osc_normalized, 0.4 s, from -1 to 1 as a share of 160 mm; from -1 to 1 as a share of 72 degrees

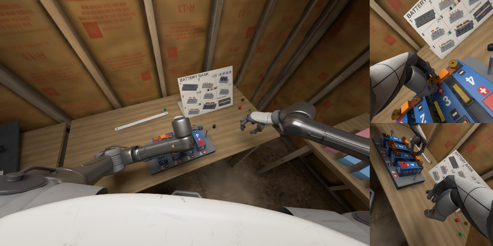R 505 -301 193, 1 0 -100, 55 83 1, 29, tips 15 28 134, 26 73 135, 7 73 135, -11 44 71. L 513 58 127, 0 0 -100, -96 -27 0, 17, tips 16 -33 134, 27 -66 136, 7 -68 135, -11 -47 60. Base. Head 5 55. Camera 126 5 761, 57 5 -82, 9 -100 0

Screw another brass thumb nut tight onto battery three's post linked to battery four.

[-0.001, 0.001, 0.001, 0.000, 0.000, 0.000, 0.45, 0.000, 0.000, 0.000, 0.000, 0.000, 0.000, 0.000, 0.000, 0.000, 0.000, 0.000, 0.000, 0.002, 0.003, -0.005, 0.001, 0.000, -0.482, 0.97, 0.000, -0.042, -0.013, -0.007, 0.024, -0.011, -0.006, 0.016, -0.002, 0.000, 0.000, 0.000, 0.000, 0.000, 0.000, 0.000, 0.000]
